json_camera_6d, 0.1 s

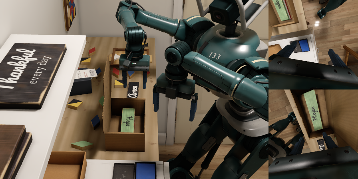R 2 -19 1552, 1 85 52, -100 -4 8, 64. L 126 72 1277, 0 85 52, 90 23 -36, 110. Base. Camera 978, 0 -85 -52
{"right": {"position": [0.002, -0.019, 1.552], "rotation": [-0.090, 0.523, -0.848, -0.996, -0.040, 0.082], "gripper": 0.064}, "left": {"position": [0.126, 0.072, 1.277], "rotation": [0.426, -0.473, 0.771, 0.905, 0.226, -0.361], "gripper": 0.110}, "base": [0.000, 0.000, 0.000]}

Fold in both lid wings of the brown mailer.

{"right": {"position": [0.003, -0.019, 1.552], "rotation": [-0.091, 0.523, -0.848, -0.996, -0.040, 0.081], "gripper": 0.064}, "left": {"position": [0.127, 0.072, 1.277], "rotation": [0.426, -0.474, 0.771, 0.905, 0.227, -0.360], "gripper": 0.110}, "base": [-0.011, 0.026, -0.058]}
